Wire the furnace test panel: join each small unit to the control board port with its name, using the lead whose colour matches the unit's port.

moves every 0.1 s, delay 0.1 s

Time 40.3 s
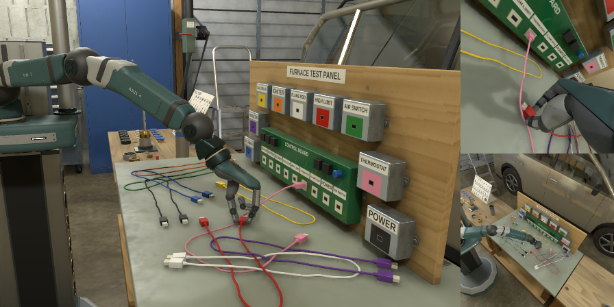C514 R507596473496599484598500480005t515532625i516560626m506543572e405510516

Rm500500497
Rm500500497
R500502499501502499500
R500502496509513497500t501512497i502490497m500500497
R499502493518527493500t500511497m500500497
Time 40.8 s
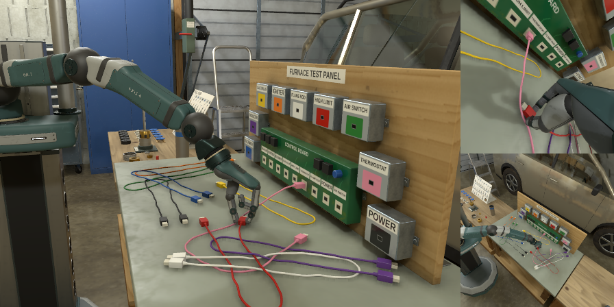C514 R507596472497599489596500473005t515532625i516560626m507543567e405510516

R497503490524537488500t501510497i501491497m500500497
R495504489526542483500m500501498
R494505490525542477500t503509498i501492498
R493507491524539472500
R492509492521534469500
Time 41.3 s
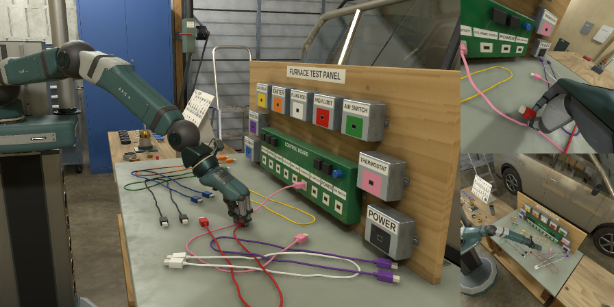C514 R506596469536591523556499417005t512532625i516560626m507544564e402503513

R492510492518528467500m500500501
R493511493514522467500
R494511493511516468500
R495510493508512471500i501493498m500500501
R496509494506508475500
